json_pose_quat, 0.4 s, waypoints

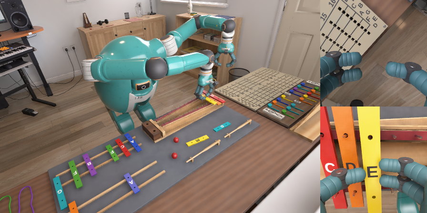R 399 224 82, 2 1 -100, -9 -100 -1, 16, tips 0 -18 130, 12 14 131, -12 14 131. L 339 469 173, 0 0 -100, -84 -53 0, 28, tips 0 23 129, 12 -22 130, -12 -22 130. Base. Camera 956 -511 662, -66 49 -57, 64 77 -7
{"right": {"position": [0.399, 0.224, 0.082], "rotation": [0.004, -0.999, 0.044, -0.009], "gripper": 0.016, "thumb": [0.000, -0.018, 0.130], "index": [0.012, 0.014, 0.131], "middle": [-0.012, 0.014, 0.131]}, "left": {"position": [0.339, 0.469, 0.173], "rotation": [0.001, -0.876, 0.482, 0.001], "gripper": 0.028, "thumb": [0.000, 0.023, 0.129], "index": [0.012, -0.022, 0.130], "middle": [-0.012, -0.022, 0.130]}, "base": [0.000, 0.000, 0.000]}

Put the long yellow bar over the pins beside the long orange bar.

{"right": {"position": [0.399, 0.224, 0.068], "gripper": 0.001, "thumb": [0.000, -0.014, 0.128], "index": [0.012, 0.012, 0.129], "middle": [-0.012, 0.011, 0.129]}}
